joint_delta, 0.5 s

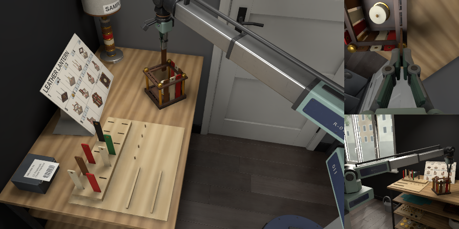R joints 36 97 258 258 0 -97 -79, 832 -571 249, 0 0 -100, 68 -73 0, 3. Torso joints 626. Base. Camera 604 458 917, 12 -66 -74, -98 -19 1

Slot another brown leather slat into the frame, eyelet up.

R500448496496500553500497 B500500500
